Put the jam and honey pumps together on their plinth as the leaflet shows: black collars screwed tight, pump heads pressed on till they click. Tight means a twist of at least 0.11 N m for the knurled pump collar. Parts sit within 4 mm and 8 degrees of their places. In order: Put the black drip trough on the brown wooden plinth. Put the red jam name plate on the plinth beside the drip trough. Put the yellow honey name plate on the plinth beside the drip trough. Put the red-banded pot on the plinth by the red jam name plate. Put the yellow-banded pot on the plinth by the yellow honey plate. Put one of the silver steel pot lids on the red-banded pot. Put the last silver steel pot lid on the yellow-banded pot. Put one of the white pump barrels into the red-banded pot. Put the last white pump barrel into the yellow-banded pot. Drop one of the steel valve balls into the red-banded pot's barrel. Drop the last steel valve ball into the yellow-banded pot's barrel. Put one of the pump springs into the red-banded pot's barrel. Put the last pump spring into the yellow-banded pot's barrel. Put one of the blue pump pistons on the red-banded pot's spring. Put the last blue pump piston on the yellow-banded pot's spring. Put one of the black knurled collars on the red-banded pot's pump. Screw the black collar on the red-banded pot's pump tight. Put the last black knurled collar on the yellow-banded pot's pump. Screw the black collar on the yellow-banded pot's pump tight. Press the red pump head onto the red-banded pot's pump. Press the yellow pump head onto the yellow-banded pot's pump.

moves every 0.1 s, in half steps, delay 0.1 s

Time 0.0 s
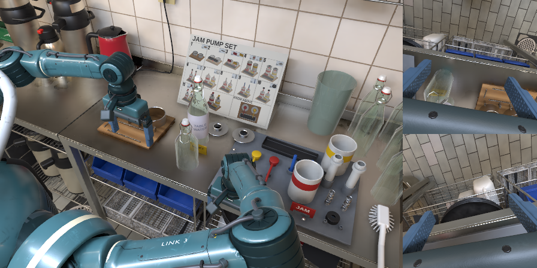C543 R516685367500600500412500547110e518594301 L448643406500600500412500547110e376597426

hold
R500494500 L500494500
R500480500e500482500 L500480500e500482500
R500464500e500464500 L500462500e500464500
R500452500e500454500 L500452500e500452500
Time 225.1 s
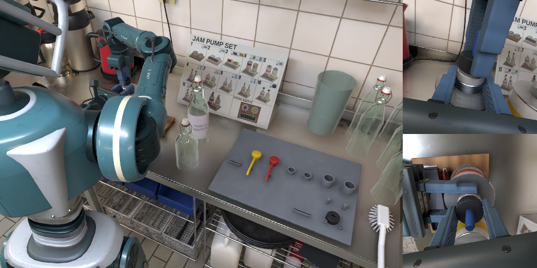C543 R420660504502600502544498590037e467599445 L424665506552501585585500448037e334672417

R500500502500614500500
R500500502500614502500
R500500500502614500500
R500500500502614500500e498484500
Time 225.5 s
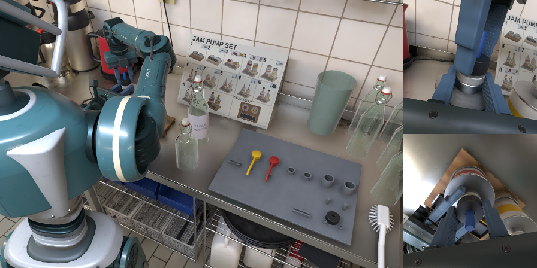C543 R420660504502600501596498528037e467598445 L424665506552501585585500448037e334672417

R500500502500614500500
R500500502500614500500
R500500502502612500500
R500500502502612500500
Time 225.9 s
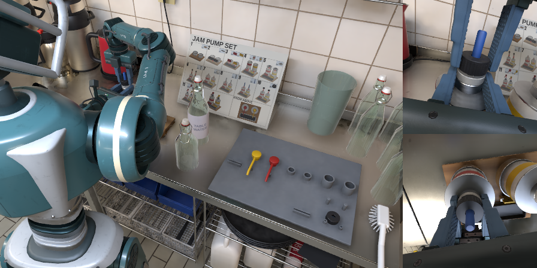C543 R420660504501600501586499449037e466596444 L424665506552501585585500448037e334672417

R500500502500614500500
R500500502500614500500
R500498502502614500500
R500498502502614500500
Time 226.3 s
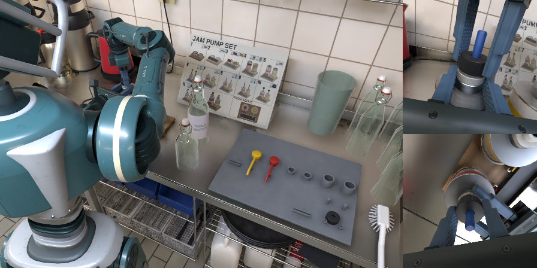C543 R420660504501600501532501405037e465595444 L424665506552501585585500448037e334672417

R498498501500606500510
R498498501500568500500
R500500500500526500500
hold
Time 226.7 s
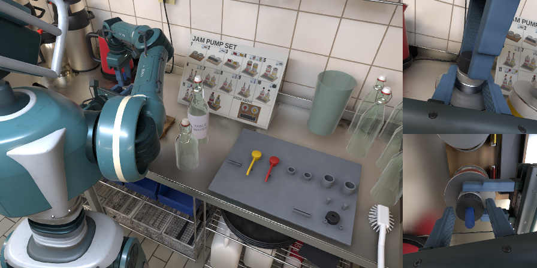C543 R419660504501600501471502404047e465593444 L424665506552501585585500448037e334672417

hold
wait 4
R502498500
hold
hold
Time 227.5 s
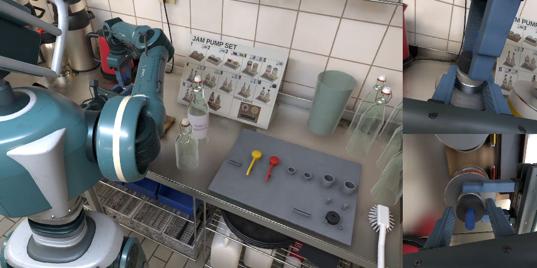C543 R420660504501600501471502404047e465593444 L424665506552501585585500448037e334672417

hold
R500500500500456500500
R500500500500410500500
R500502498500388500500
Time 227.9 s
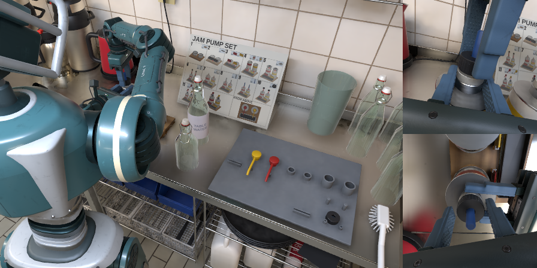C543 R420660504501600501502501400047e465594444 L424665506552501585585500448037e334672417

R500502498500386500500
R500502500500386500500
R500500500500386500500
R500500500500386500500
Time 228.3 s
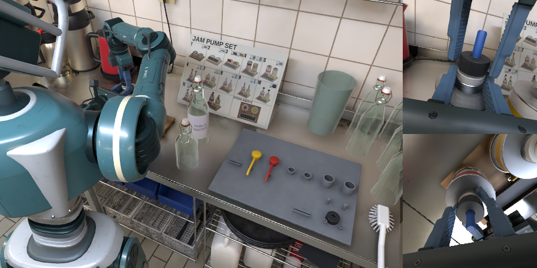C543 R420660504501600501575500433047e466596444 L424665506552501585585500448037e334672417

R500500500500386500500
R500500500500388500500
R502500500500388500500
R500500500500386500500
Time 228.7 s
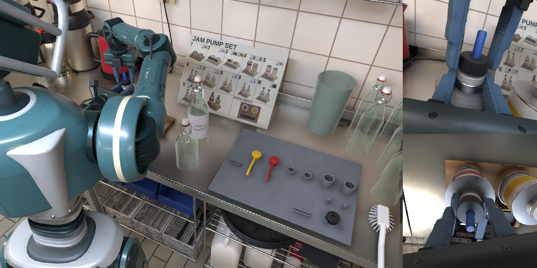C543 R420660504501600501600498509047e467598445 L424665506552501585585500448037e334672417

R502500500500386500500
R500502500500386502500e502502500
R500502500500386502500
R500500500500388500500
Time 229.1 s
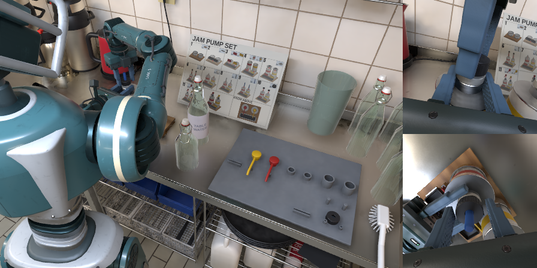C543 R420660504501600501561498579047e467598445 L424665506552501585585500448037e334672417

R500500498500388500500
R500500500500386500500
R500500500500386500500
R500500500500386500500
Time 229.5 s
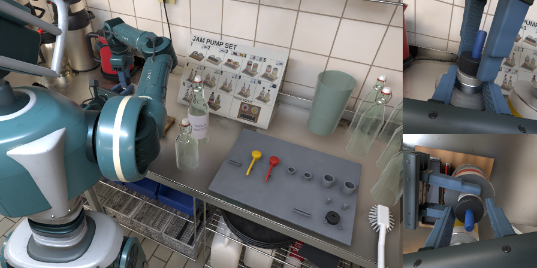C543 R420660504501600502484499599047e467600445 L424665506552501585585500448037e334672417

R500500500500386500500
R500500500500386500500
R500502500500388500500
R500502500498388500500
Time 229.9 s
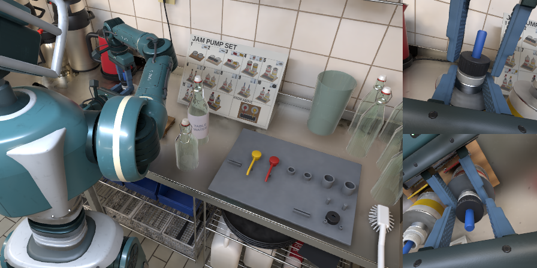C543 R420660504501600502417500555047e468601445 L424665506552501585585500448037e334672417

R500500500498386500500
R500500500500386502500
R500500500500394502460
R500500500500432500460
